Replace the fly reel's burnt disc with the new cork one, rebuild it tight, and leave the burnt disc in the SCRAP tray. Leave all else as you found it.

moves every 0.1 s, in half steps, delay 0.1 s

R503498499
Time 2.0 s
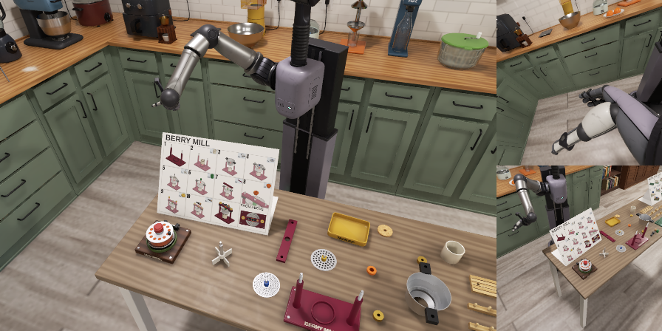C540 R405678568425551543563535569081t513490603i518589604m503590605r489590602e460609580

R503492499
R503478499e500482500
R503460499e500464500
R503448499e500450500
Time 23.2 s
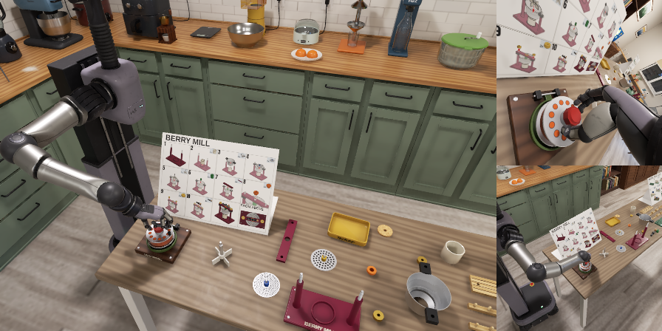C540 R425705422501600500598500519038t513514604i520564605m505564605r492534555e336637437

Rt500504500i500495500m500495500r500500501
Ri500495500m500496500
Rt500498500i500496500m500496500r500500501
Rt500501500i500499500m500499500
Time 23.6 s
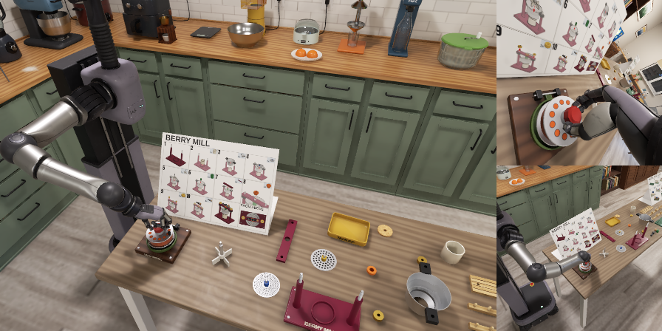C540 R424705422500600500598500519028t513518604i520558605m505558605r492534556e336637437

Rt500510498i499496499m500496499r500500498
Rt501520495i499492498m500493497
Rt502523493i499490497m500491496r500500497
R501498503500484500500i499490497
R500498500499452502500t501521493i499489497m500490497r500500498e535484489
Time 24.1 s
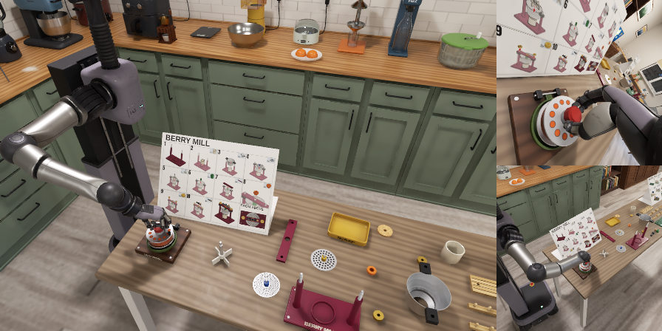C540 R424705422500600500598500520024t514521604i520557605m505557604r492534553e336637437

R500498500499420502500r500500498
R502498501500394500500r500500498
R502498504503380499500i498488497m499489496r500500498
R502498504503370499500
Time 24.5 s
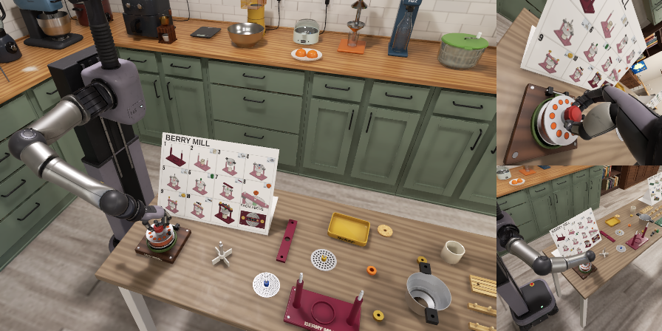C540 R424705421499600499577501564023t514522604i520557605m506558605r492534551e345633435

R502498504501366498500t501520494r500500498
R502496504500366500500
R502496504500366500500
R502498504499368502500i499489497r500501498
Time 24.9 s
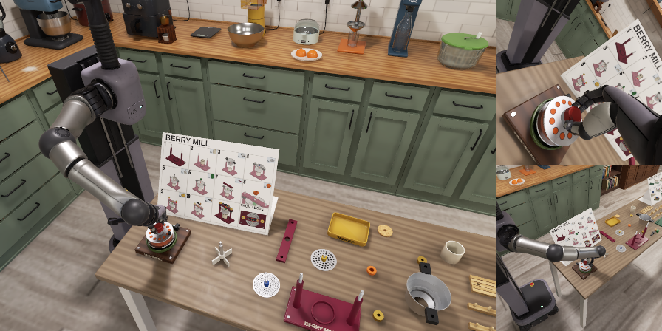C540 R424705421501600500496500600023t514521604i520557605m505557605r492534549e372632435

R502498504499368502500
R501498503499366502500
R501496503499366502500
R501496503500366500500t499522493m500491497r500501499
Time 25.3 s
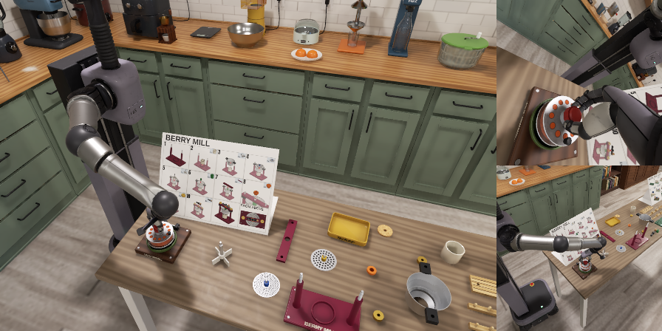C540 R424705421500600500424500565023t514521604i520556605m505557605r492535547e385631439

R501496503498366499500
R499498502498366499500
R499498502497366501500
R499498502497366501500
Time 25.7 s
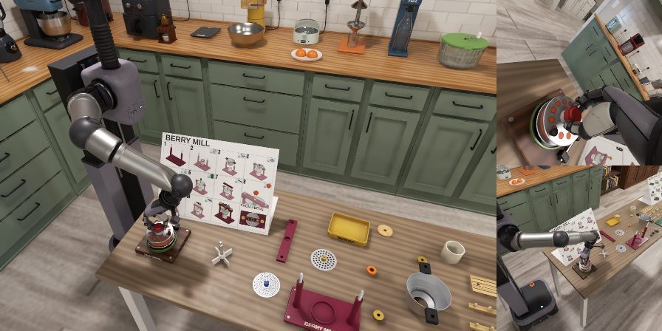C540 R425705421500600501400500499023t514521604i521556605m505557605r492536547e386627440

R498496503498366499500
R498496503500366500500
R499498502500368500500
R499498502500368500500
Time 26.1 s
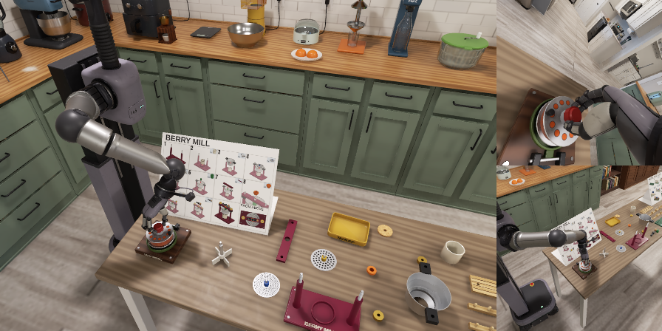C540 R425705421500600500440500420023t513521604i520556605m505557605r492536546e377619439

R499498502501366498500
R499498502501366498500
R498498503501366498500
R499498502498368499500
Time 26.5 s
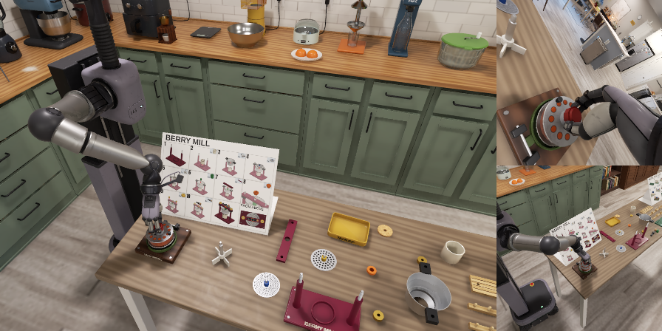C540 R425705422500600501508501400023t513520604i520556605m505557605r492536546e364617437

R499498502498370499500e389520505
R499498502499404497500
R499498502499446497500
hold
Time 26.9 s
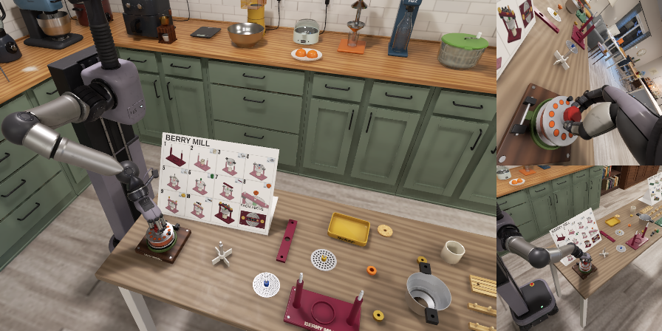C540 R425705422500600500572500430023t514521604i521556605m505557605r492536546e344620437

hold
hold
R500498500501504498500t500519494i498492497m500492497
R499498502501508498500t500508498i499496499m500497499
R499498502500516500500t500499500i500501500m500501500
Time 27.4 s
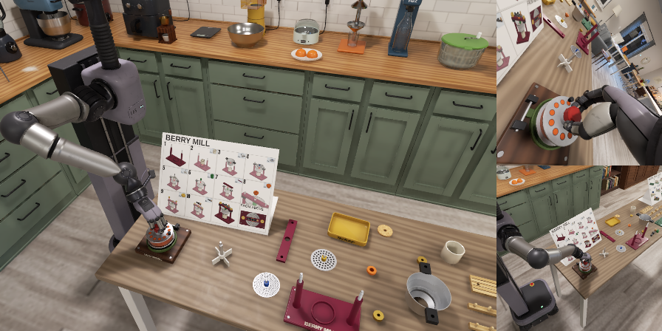C540 R425705422500600499573500431024t513521604i520556605m505557605r492536546e344620437

R500498500500524500500t500498500i500502500m500502500
R500498500500544500500t500497500i500503500m500503500
R501498503501566498500t500496500i500503500m500504500
R501498503501596498500t500493500i500507500m500506500r500499503
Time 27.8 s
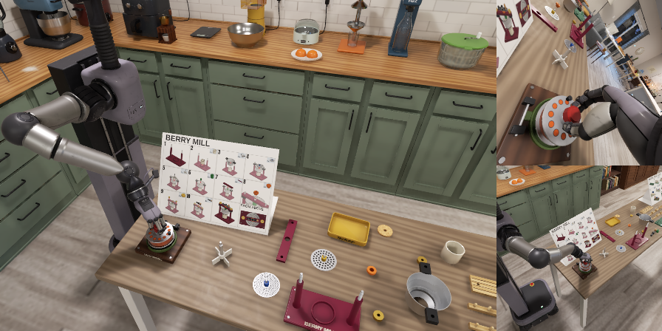C540 R424705421500600500559500419029t513518604i521560605m505560605r492536546e348620436

R502498504500616500500t499495500i499507500m500505500r500498505
R503498502500628500500i499504500r500498507
R504500505500632500500
R502498504498634499500r500500504
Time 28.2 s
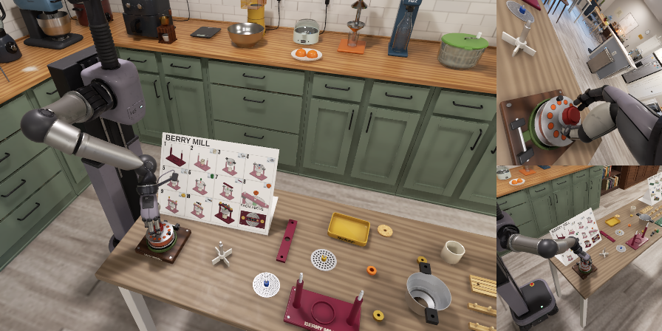C540 R424705421500600500502500400040t513513604i520566605m505565605r492534551e362617437

R500498504500634500500
R500498504500634500500
R500498504500634500500t500501500r500500501
R500498504500632500500
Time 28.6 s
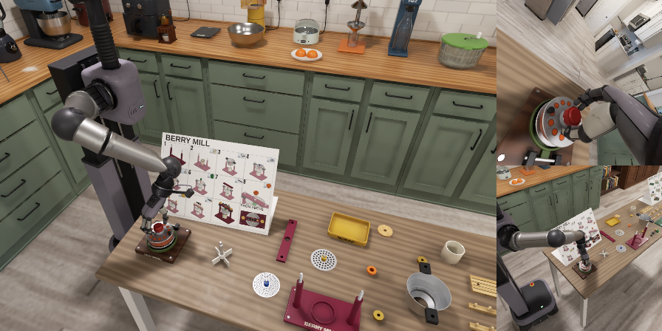C540 R424705421501600500427501431041t513512604i520566605m505565605r492534555e379619439

R501498503500632500500
R501498503500632500500
R501498503500634500500
R501498503500634500500
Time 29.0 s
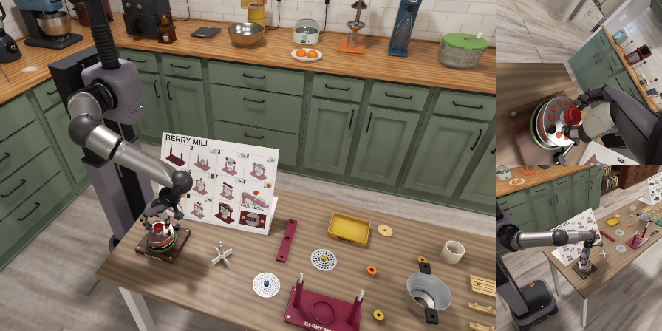C540 R425705421500600499400500507040t513513604i520566605m505565605r492534555e386626440

R499498502501632498500
R499498502501632498500
R499498502501632498500
R498498503500634500500
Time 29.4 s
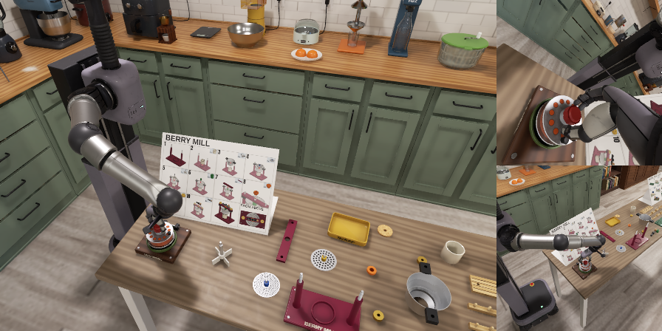C540 R425705422501600499438501578040t513513604i520566605m505565605r492534555e383631438

R498498503500634500500
R498498503500634500500
R496498502501634498500
R498498503501634498500
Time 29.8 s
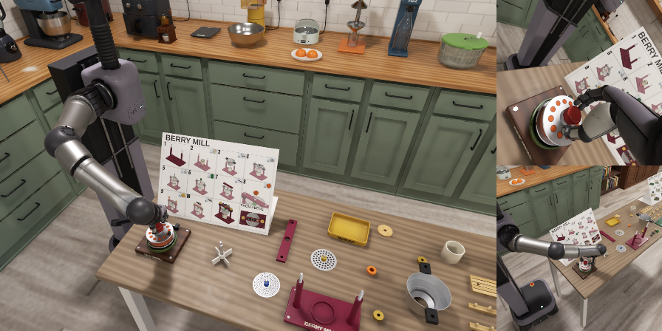C540 R425705421500600499516501599040t513513604i520566605m505565605r492534555e368631434

R498498503501632498500
R500498504501622498500
R501498505501612498500
R503498507501590498500
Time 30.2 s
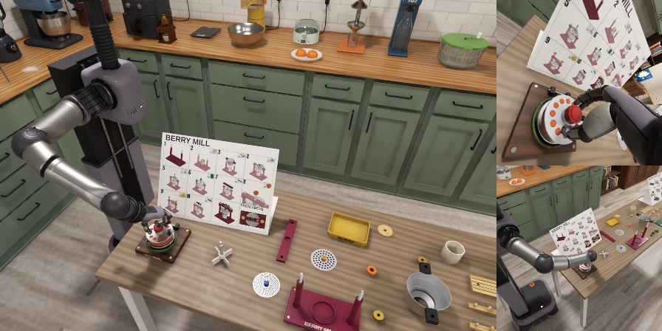C540 R424705421499600499583501556040t513513604i520566605m505565605r492534555e345632435

R506496506501554498500
hold
hold
hold
